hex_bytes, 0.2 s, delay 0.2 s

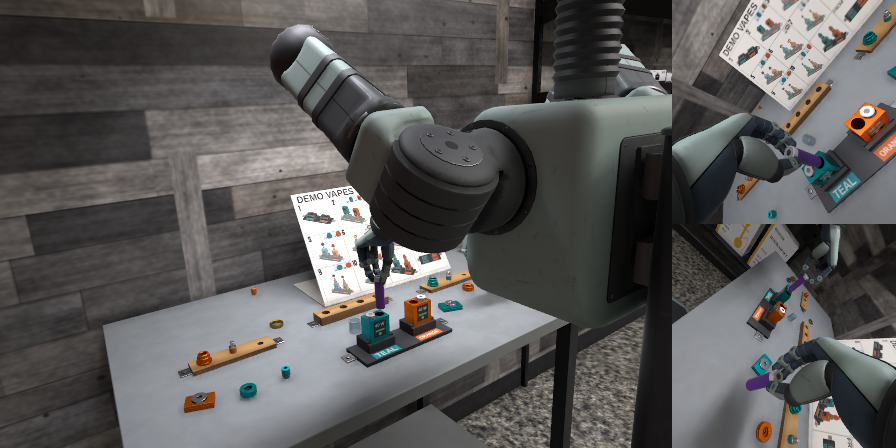R 312 337 943, -1 100 0, -96 0 -26, 10, tips 13 28 104, 20 52 105, 6 51 105, -8 36 47. L 63 301 779, 0 100 -1, 51 0 -86, 10, tips 13 -29 104, 21 -51 105, 6 -52 105, -8 -36 46. Base. Camera 451, -2 24 97, 100 7 0

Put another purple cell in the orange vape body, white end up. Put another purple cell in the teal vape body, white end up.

800800800800800800FFF8008008008008008008008008008008008007FB7FC81180C7F3800FFF800800800800800800800800800800800800800800800
